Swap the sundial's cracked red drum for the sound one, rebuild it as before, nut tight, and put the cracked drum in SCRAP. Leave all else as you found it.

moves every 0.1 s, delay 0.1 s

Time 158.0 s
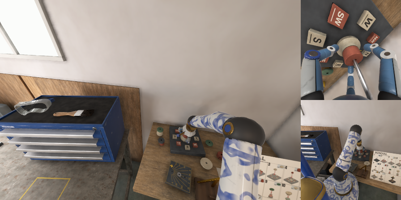C533 R570673392507593537510462592077t500456646i540523647m458524647e568564304

Rt500499500
hold
R501500500
hold
R500499499
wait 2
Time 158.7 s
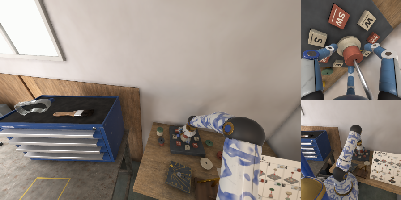C533 R570673391507593536510463592076t500454646i540523646m459523647e568564304

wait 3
R500496498
R500491496
R499485494
R497480491t500497500i502502500m498501500
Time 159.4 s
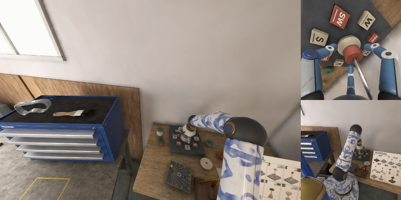C533 R570670390507593536510463592076t500454646i540523646m459523647e568562302

R492478482500502500500
R483479474500505500500t500497500
R468483474500508500500m499501500
R455487479499511501500e469484487
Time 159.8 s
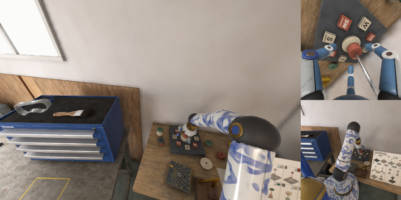C533 R564661382509593536515463592081t500452646i542525646m458524647e560553293

R446494492499513501500e468494500
R445501504499515501500
R446506515499515501500
R448509522499515501500
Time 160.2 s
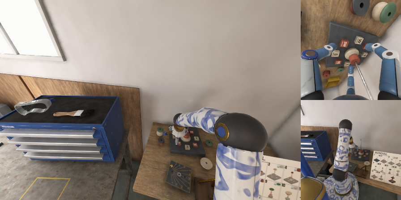C533 R542660380514593533533464587081t500451646i542525646m458524647e547553297

R451511529500514501500
R456513534500513501500
R462513538500512501500
R468512538501510501500
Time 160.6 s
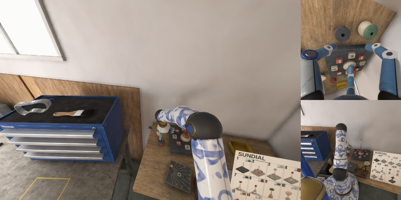C533 R522665392519594527551467579081t500451646i542525646m458524647e534567311

R478509530501506501500
R488505520501503500500
R496502510
hold
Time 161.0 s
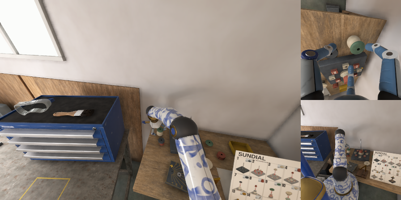C533 R514668404521594525558467574081t500451646i542525646m458524647e529577318

hold
hold
hold
R502506504
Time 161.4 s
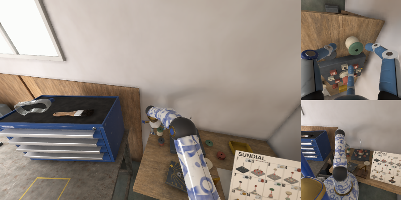C533 R514668404521594526558466574081t500451646i542525646m458524647e529577318

R504513507500499501500
R505520508
R505522507
R504519506
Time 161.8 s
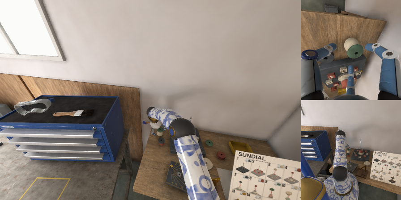C533 R515675407520594526558467575081t500451646i542525646m458524647e529582321

R504516504
R503509502
hold
hold
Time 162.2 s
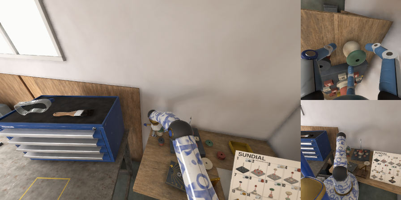C533 R517680408520594526558467575081t500451646i542525646m458524647e529585323

Rt500503500i498498500m502499500
Rt500508500i493495500m507496500
Rt500512500i490494500m510494500
Rt500501500i498499500m502499500
Rt500505499i493496499m507496498
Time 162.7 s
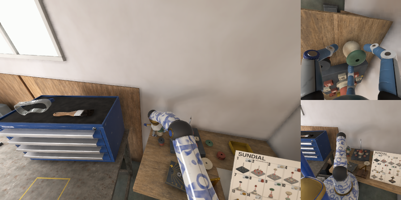C533 R517680408520594526558467575066t500460646i535520646m464521647e529585323

Rt500508498i488493497m512493497
Rt500515497i482490495m518490495
hold
R500500500
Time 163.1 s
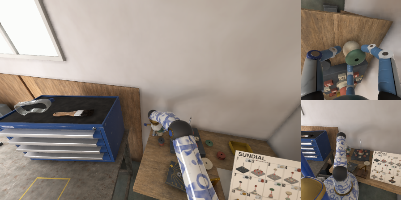C533 R517680408520594526558467575054t500470644i533516646m466516646e529585323

Rt500493503i498503501m503503501
hold
hold
Ri495503501m505503501
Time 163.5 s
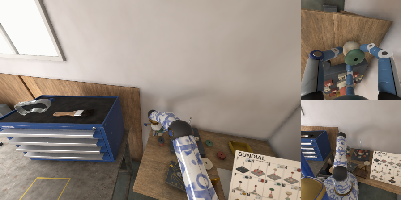C533 R517680408520594526558467575058t500466646i535517647m465517647e529585323

Rm506502500
Ri494502500
Ri493500499m507501499
Rm507500499
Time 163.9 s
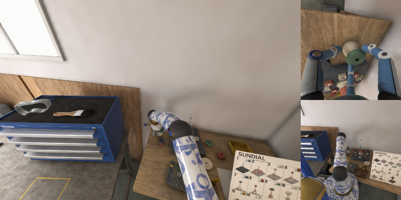C533 R517680408520594526558467575061t500465647i534520648m466520648e529585323

Ri492498499m508499499
R500500500
R500495500i491497498m509498498
R500488500m510498498
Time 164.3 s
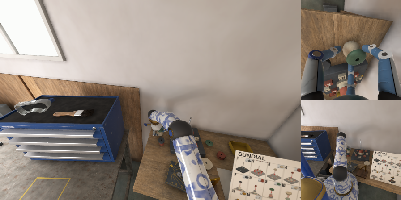C533 R517680408520594526558467575061t500465647i534520648m466520648e529585323

R503473499500498500500i490497498
R508460497500495500500i490497498m510497498e514477489
R515450495500493500500i489497498m511497498
R522446493500491500500i489497497m511497497
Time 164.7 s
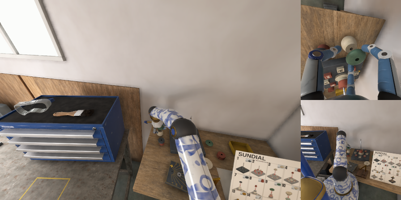C533 R519667407519594528554467577060t500465647i534519647m466519647e534576318

R526445492500490500500i488497497m512497497
R530447491499489500500
R533449490499488500500i487498497m513498497
R536451488499487500500
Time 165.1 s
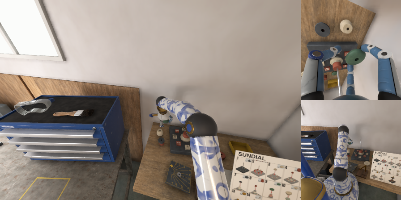C533 R530644404514594531541466585059t500465647i534518647m466518647e544563308

R539454488499487500500i486498497
R541457488499488500500m514498497
R544461487499489500500i485498496m514498496
R547465485499489500500m515498496e526489479
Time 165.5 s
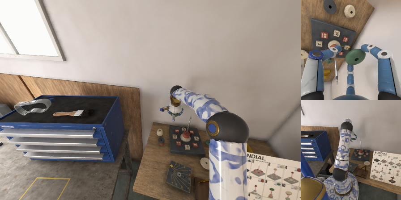C533 R547625399508594533524466591058t500465647i534518647m467518647e554555297

R550475485500490500500i484498496
R550484485500492500500i484499496
R539495488499495500500i483499496m516499496
R524501493499497500500
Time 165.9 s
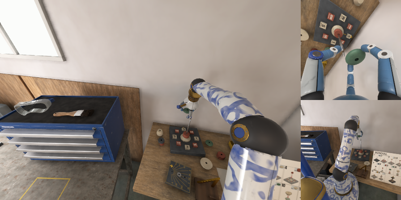C533 R567615393504594534512466593058t500465647i534518647m467518647e563552290

R512503497i483498495m517499496
R504501499i482498495
hold
Rm518499496
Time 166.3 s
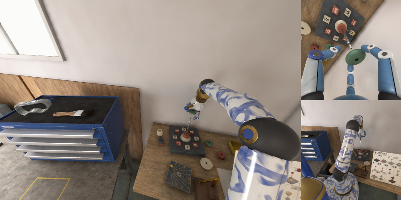C533 R572616392503594533510467594058t500465647i533518647m466518647e565552290

Ri481498495
Rm519499496
hold
Ri480498495m520498495
R499501499
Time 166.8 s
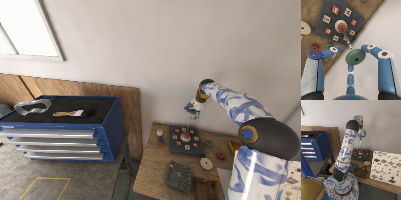C533 R572616392503594533510467594059t500465647i533518647m466519647e565552290

R497507497501500500500m521498495
R494514495501500499500i479498495
R495517496
R498516499i478497494m522497494
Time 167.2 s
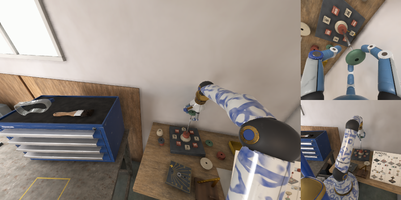C533 R570620390504594534510466594059t500465647i533519647m467519647e564551289

R500516500
R500516500
R500516500i477497494m523497494
R500518500
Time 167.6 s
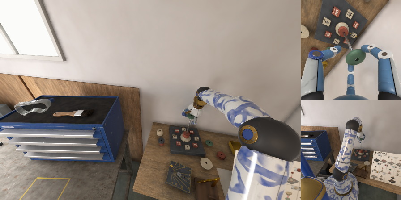C533 R570628390504594534510466594059t500465647i533519647m467519647e565552290

R500524500i477497494
R499532500m524496493
R499542501i476496493
R499550501m525496493
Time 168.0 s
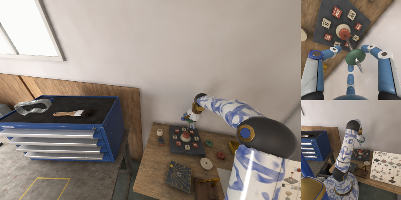C533 R570639390504594534510466594058t500465647i533518647m466518647e566555293

R499552501
R499551501m526497492
R499542501i476497493
R499531501i476497493m527497492
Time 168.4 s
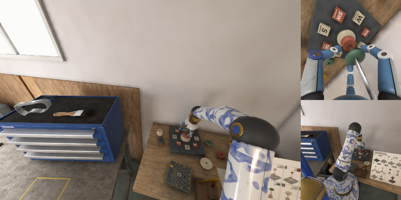C533 R570661390504594534510466593058t500465647i532518647m466518647e567561301

R499520501m528497492e504509508
R499512501t500497500i478498494m526499493
R500506501500500500500t500491500i483502495m521502494
R499501500t500486500i490506497m515506496
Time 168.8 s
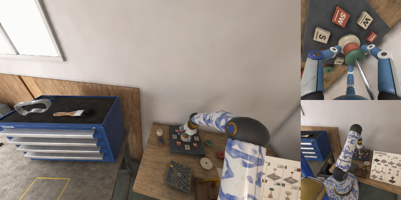C533 R570669390504594534511466593059t500463647i532518646m466518647e568563303

R499500499t500483500i497510499m508510498
R499500499t500482500i505513500m501513499
Rt500482500i515516501m492515500
Rt500482499i523519500m483519500
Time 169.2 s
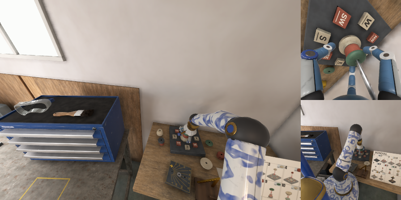C533 R570670390504594534511466593082t500443647i534529646m466529646e568563302

Rt500485500i530510500m472514500
Rt500494501i509495501m490495502
R501499500t500520500i497487499m501486499
Rt500522499i494491499m503488499
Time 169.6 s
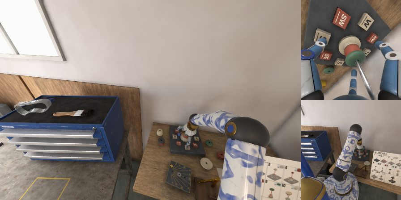C533 R570669390504594534510466593123t500428647i558537648m445539648e568563302

Rt500516499i494494499m504493499
Rt500504499i493495500m506495500
Rt500499500i490494500m509494500
Rt500501500i496497500m504497500
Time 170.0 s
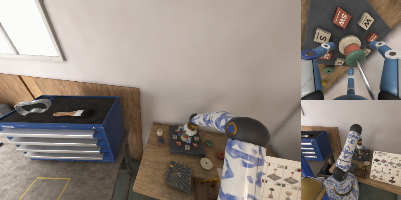C533 R570669390504594534510466593093t500448647i548528647m452528647e568563302

Rt500504500i496498500m504498500
Rt500499500i495497500m504497500
Ri498499500m502499500
Rt500502500
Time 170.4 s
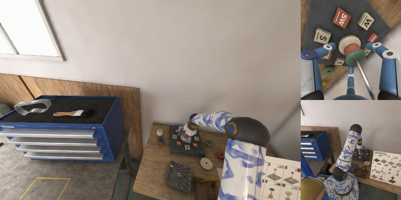C533 R570669390504594534510466593083t500448647i542524647m458524647e568563302

Rt500506499i495497499m505497499
Rt500502500i501500500m499500500
Rt500501500i501501500m499501500
hold
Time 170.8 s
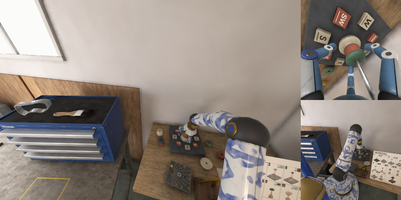C533 R570669390504594534510466593081t500451647i542524646m458524647e568563302

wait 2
R500495498
R499490497
R499484494
R498481491
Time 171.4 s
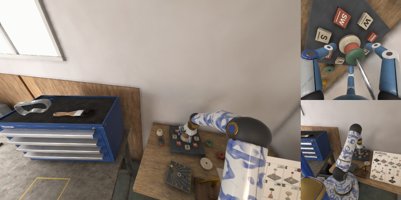C533 R570666389504594534510466593082t500451647i542525646m458524647e568560300

R491479482499502500500
R481481476499505500500
R466487477499509500500
R453494483499511501500
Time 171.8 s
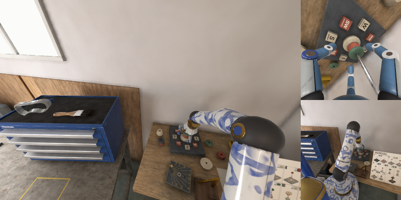C533 R564658381506594533515466593082t500451647i542525646m458525647e560552292

R446502496498513501500
R446508508498514501500
R449514519498515501500
R451517526498515501500
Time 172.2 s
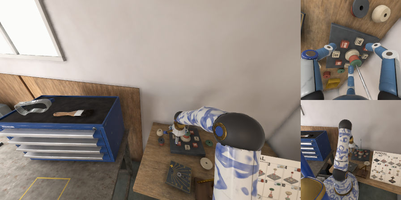C533 R542660380511595529534469589082t500451647i542525646m458525647e546555299

R455518531498515501500
R459517536499514501500e475536536
R464516539500512501500e478541535
R471515539500509501500
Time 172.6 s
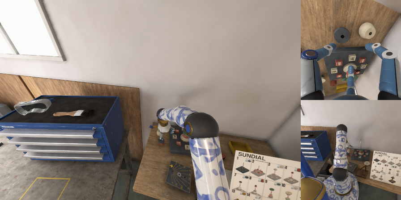C533 R523668394515596523553473580082t500451647i542525646m458525647e535570314

R481511531500506501500
R489506522501503500500
R496502511
hold
